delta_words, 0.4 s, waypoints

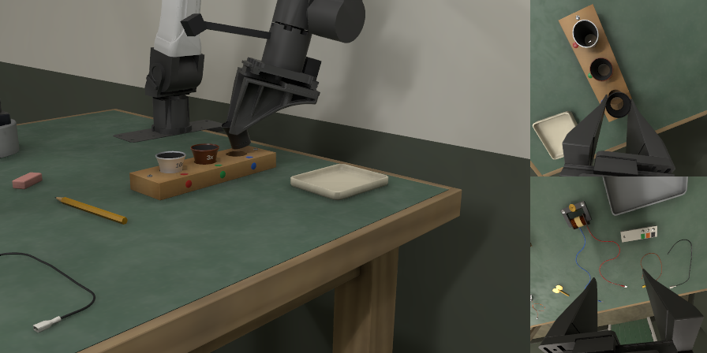R -389 121 454, 2 100 -1, 77 -1 64, 75. L -44 184 861, -26 96 -7, -19 2 98, 36. Camera 248, 0 29 96, 100 0 0

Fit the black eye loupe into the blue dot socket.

R right 0 L left 3 down 2 near 3 cw 1 close 10
